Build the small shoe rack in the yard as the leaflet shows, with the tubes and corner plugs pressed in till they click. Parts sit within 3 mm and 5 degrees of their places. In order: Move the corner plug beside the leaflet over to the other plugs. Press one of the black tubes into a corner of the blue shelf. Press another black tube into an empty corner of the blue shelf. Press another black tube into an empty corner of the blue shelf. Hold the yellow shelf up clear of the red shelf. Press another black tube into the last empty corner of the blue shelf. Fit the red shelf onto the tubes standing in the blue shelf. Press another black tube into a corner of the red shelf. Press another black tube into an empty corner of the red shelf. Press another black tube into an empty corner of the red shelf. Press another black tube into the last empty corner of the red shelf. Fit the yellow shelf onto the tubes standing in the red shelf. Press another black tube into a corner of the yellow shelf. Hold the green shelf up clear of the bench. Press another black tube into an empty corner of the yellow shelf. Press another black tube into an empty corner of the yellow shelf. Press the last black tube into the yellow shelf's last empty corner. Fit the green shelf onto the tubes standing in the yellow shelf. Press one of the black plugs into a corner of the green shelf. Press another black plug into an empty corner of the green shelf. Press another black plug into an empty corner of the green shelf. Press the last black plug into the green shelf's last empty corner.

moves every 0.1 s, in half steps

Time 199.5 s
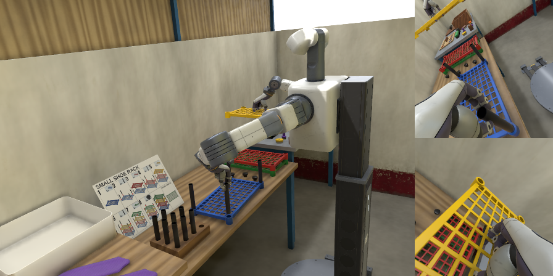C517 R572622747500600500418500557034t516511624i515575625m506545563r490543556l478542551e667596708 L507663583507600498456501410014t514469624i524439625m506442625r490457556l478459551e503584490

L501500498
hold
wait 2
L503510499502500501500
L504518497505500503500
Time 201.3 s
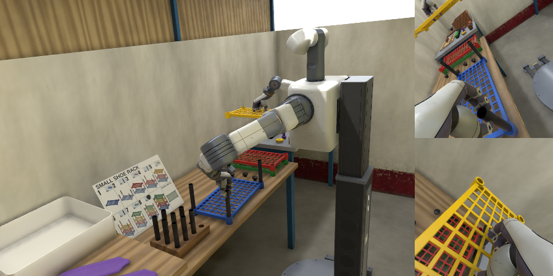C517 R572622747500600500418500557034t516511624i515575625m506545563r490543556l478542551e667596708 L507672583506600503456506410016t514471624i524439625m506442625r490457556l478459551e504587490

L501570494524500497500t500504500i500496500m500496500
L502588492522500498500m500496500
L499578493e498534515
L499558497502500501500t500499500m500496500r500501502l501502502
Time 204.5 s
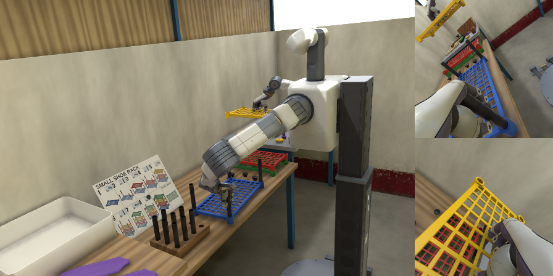C517 R572622747500600500418500557034t516511624i515575625m506545563r490543556l478542551e667596708 L507684582507599515457516411013t515469624i523438625m506445625r490459557l478459552e505593491

L503504499t500497500i500502500m500501500r501500500
L501508498t500501500i500499500m500499500l500501501
Lt500503500i500497500m500497500r500501501
L500498500t500505500i500495500m500494500
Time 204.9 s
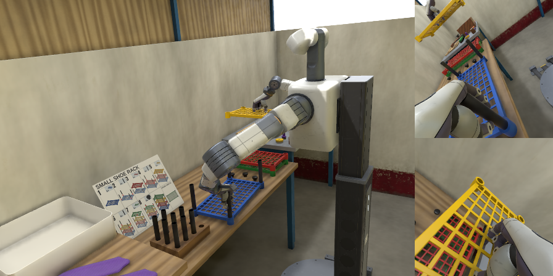C517 R572622747500600500418500557034t516511624i515575625m506545563r490543556l478542551e667596708 L507685582507599515457516411018t515472624i524435625m506443625r491459558l478460552e505593491

L500478500497500501500t500509500i500490500m500484500r500501504l501501502
L500456500494500503500t500506500i500493500m500487500l501502503
L501424503488500505500t500503500i500497500r500501504l501501505
L503402504484500507500r499499504
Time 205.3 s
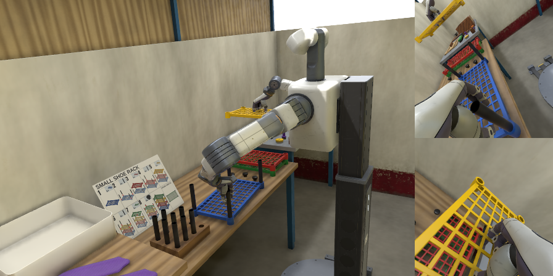C517 R571622747500600500418500557034t516511624i515575625m506545563r490543556l478542551e667596708 L507675582505599510456511411035t515478624i524428625m506429625r491460562l479462556e505589489

L502396505483500509500
L501406510484498507500r500499503l500500502e498462495
L498432524488490505500r500500502
L494460540493480501500l500500501
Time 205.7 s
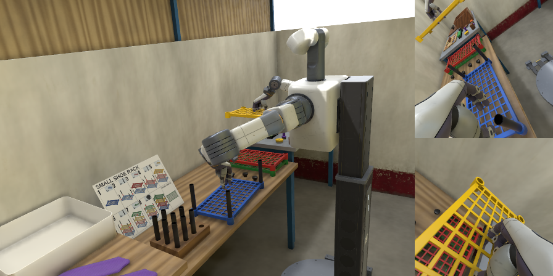C517 R572622747500600500418500557034t516511624i515575625m506545563r490543556l478542551e667596708 L507658585499600501459500409035t515478624i524429626m506429625r490459565l479462559e505582488

L493484562498470499500l500499501
L490496575500464500500
L489500581500460500500
L489502577500462500500
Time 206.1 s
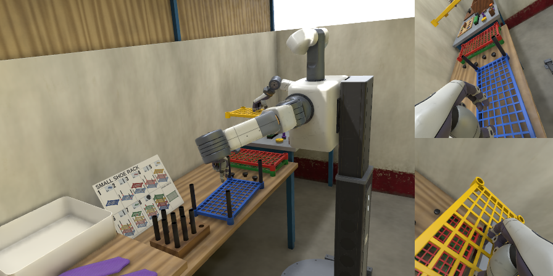C517 R572622747500600500418500557034t516511624i515575625m506545563r490543556l478542551e667596708 L505657599500600500482500402035t515478624i524429626m506429625r490459566l479461560e499583496

L491502561500470500500
L495500543502478501500
L497500521502488501500
hold
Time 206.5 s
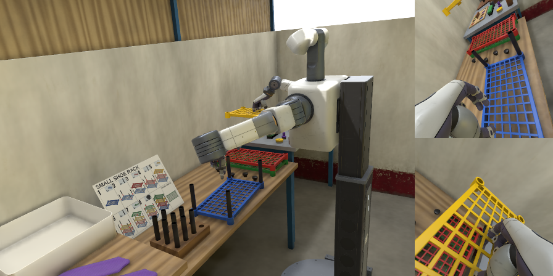C517 R572622747500600500418500557034t516511624i515575625m506545563r490543556l478542551e667596708 L504658607500600500495500400035t515478624i524429626m506429625r490459566l479461560e495586504

hold
hold
B500498499
B500489494
B500475488
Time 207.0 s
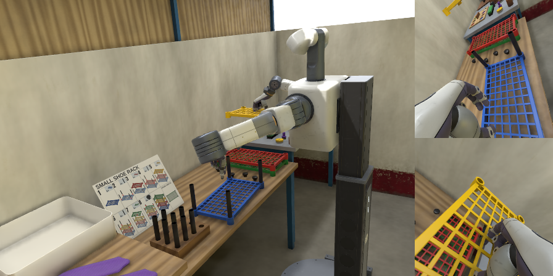C517 R573622748500600500418500557034t516511624i515575625m506545563r490543556l478542551e669596709 L505658608500600500494500400035t515478624i524429626m506429625r490459566l479461560e496586506

B501461482
B502450477
R505504507497500501500 B502442472
B504438470
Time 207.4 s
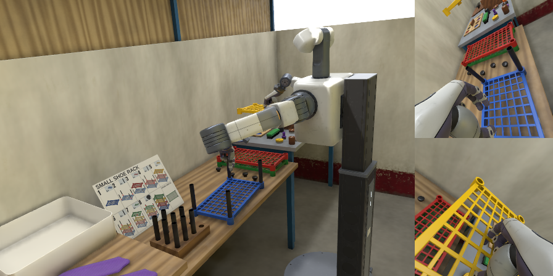C517 R592622764500600500421500562034t516511624i515575625m506545563r490543556l478542551e688596721 L516658628500600500489500401035t515478624i524429626m506429625r490459566l479461560e503586530

B506436469
B506437470
B507441472
B508450476
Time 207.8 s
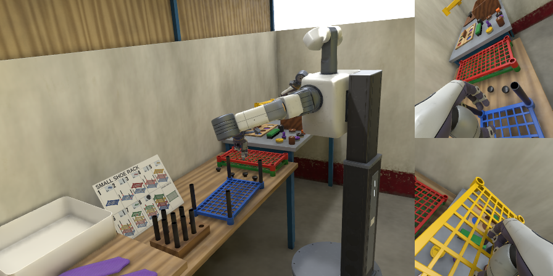C517 R623623789500600500427500568034t516511624i515575625m506545563r490543556l478542551e715596738 L536658660499600500480500402035t515478624i524429626m506429625r490459566l479461560e513586563

R497496497 B508459479
B506470485
B503483492
hold
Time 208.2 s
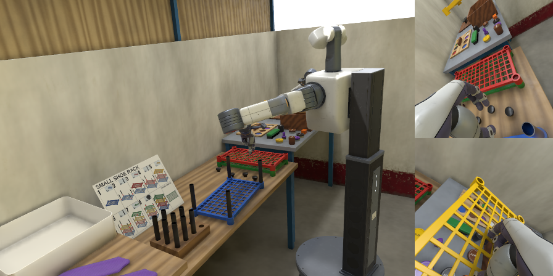C517 R642623804499600499431500572034t516511624i515575625m506545563r490543556l478542551e728596746 L548658680499600500475500403035t515478624i524429626m506429625r490459566l479461560e518586581

hold
hold
hold
hold
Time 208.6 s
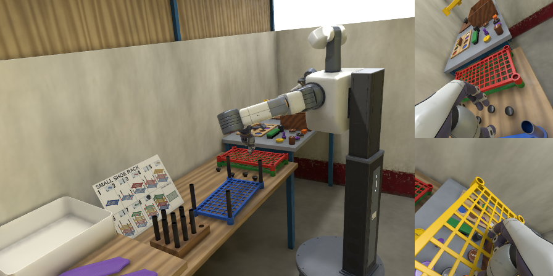C517 R642622803500600500431500572034t516511624i515575625m506545563r490543556l478542551e728596746 L547658679500600500475500403035t515478624i524429626m506429625r490459566l479461560e518586580

hold
hold
hold
hold
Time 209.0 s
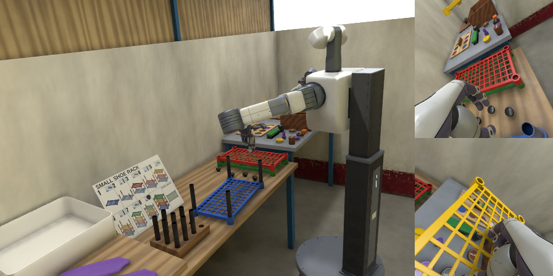C517 R642622803500600500431500572034t516511624i515575625m506545563r490543556l478542551e728596746 L548658679499600500475500403035t515478624i524429626m506429625r490459566l479461560e518586581

hold
hold
Li500499500
Lt500507501i499491502m499509495
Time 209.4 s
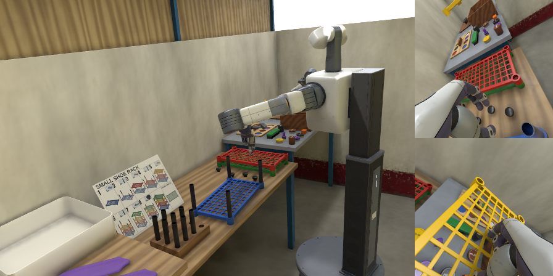C517 R643622804500600500431500572034t516511624i515575625m506545563r490543556l478542551e728596746 L548658680499600500475500403035t515478624i524429626m506429625r490459566l479461560e518586581

Lt500519502i496479502m499523479
Lt500529500i494472499m499525464
Lt500527497i494476496m500517459
Lm500507473
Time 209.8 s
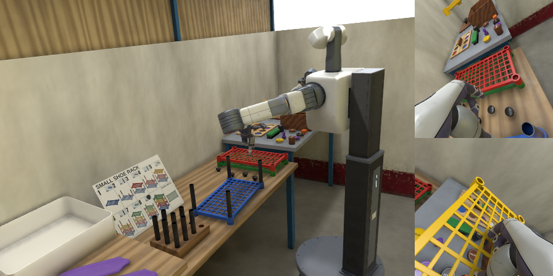C517 R642622804500600500431500572034t516511624i515575625m506545563r490543556l478542551e728596746 L548658680499600500475500403062t515505625i518401626m505455589r490459566l479461560e518586581

Li497494498m501501487
Lm501500495
Lt501501500
L499500502500498500500t500490502i499510502
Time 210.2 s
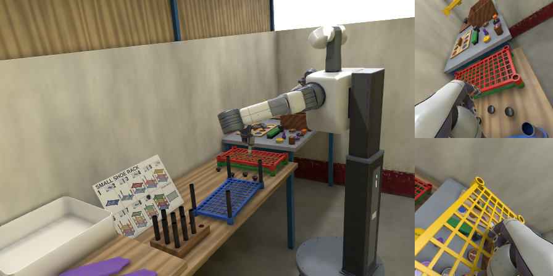C517 R642622804500600500431500572034t516511624i515575625m506545563r490543556l478542551e728596746 L548658680499600500475500403072t515512623i515394624m506456575r490459566l479461560e518586581

L501506517500492500500i499511502m500500499
L502512534500484500500t500492501i500508501
L505520558500474500500t500497500i500504500
L504526575500466500500t500498500i500503500
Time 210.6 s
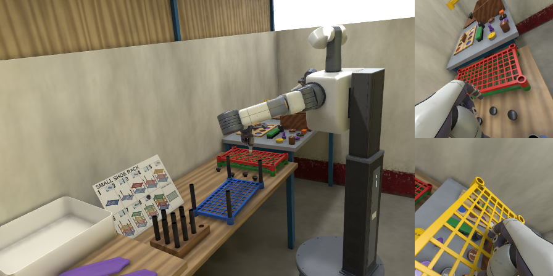C517 R643622803500600500431500572034t516511624i515575625m506545563r490543556l478542551e728596746 L548659684500600500481500402057t515502625i515405626m506456574r490459566l479461560e518589587

L505530583500460500500t500497500
L505530585502458501500t500497500i500504500l500500499
L505530585502458501500i500501500l501500500
L505530585500458500500t500497500i500504500
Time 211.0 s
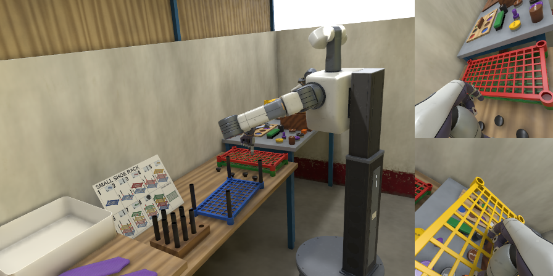C517 R642622804500600500431500572034t516511624i515575625m506545563r490543556l478542551e728596746 L549666702500600500511500401051t515499625i515409626m506456574r490459566l479461559e519599603

L505530585500458500500t500500499i500498500
L505530585500458500500t500501500e530542591
L505532585501460503500e536538593
L505530585501460503500
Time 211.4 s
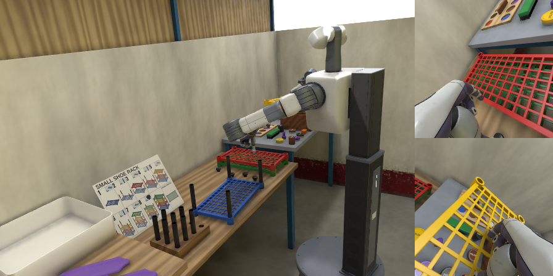C517 R642622804500600500431500572034t516511624i515575625m506545563r490543556l478542551e728596746 L550672718500600500538500407052t515499625i515408626m506456574r490460566l479461560e525608621

L505530585501460503500
L505530585500458500500
L505530585500458500500
L505530585500458500500
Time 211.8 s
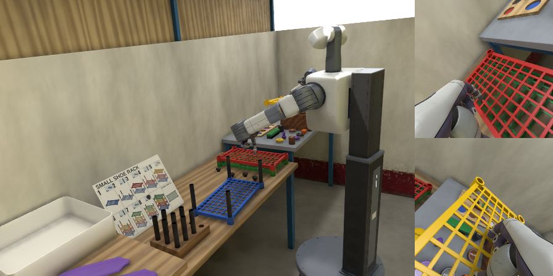C517 R642622804500600500431500572034t516511624i515575625m506545563r490543556l478542551e728596746 L551677733500600500559500419053t515499625i515407626m506456574r490460566l479461560e535615638

L505532583502460501500
L505528579501462503500
L505524564499470502500
L503514545499478502500
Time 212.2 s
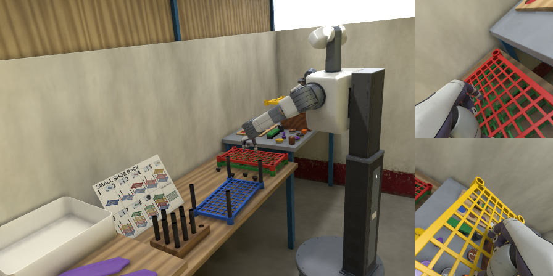C517 R643622804500600500431500572034t516511624i515575625m506545563r490543556l478542551e728596746 L552683750500600500579500439053t515499625i515407626m506456574r490460566l479461560e551617655

L501508523
L500502508502494501500
Le499494504
L498500499
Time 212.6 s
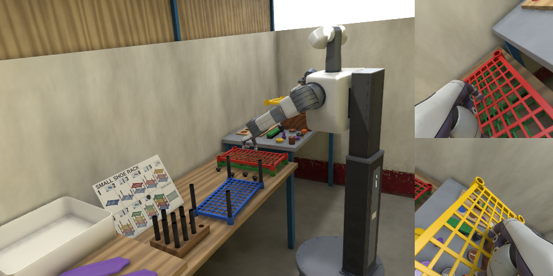C517 R642622804500600500431500572034t516511624i515575625m506545563r490543556l478542551e728596746 L552684753500600500583500444053t515499625i515407626m506456574r490460566l479461560e555617659

hold
hold
hold
L499522502500502500500
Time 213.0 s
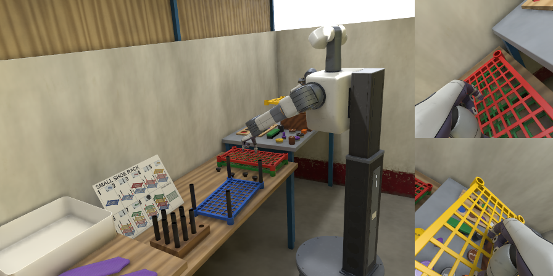C517 R643622804500600500431500572034t516511624i515575625m506545563r490543556l478542551e728596746 L552684753500600500583500444053t515499625i515407626m506456574r490460566l479461560e555616659

L501544504
L501554504
L501544503
L500538500
